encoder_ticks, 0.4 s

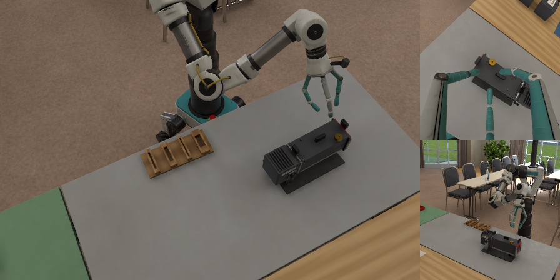R joints 49 18 -48 109 26 -111 157, 655 -91 230, 47 -7 -88, -25 -97 -6, 56, tips 0 -35 200, 30 17 199, -30 17 200. Torso joints 425. Base. Camera 893 -907 1291, -36 38 -85, 75 66 -3
2608,2255,1504,3289,2344,785,3833,56,0,-35,200,30,17,199,-30,17,200,425,0,0,2048

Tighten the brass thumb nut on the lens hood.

2601,2258,1498,3305,2327,787,3840,98,0,-57,200,48,28,200,-48,28,200,425,0,0,2048
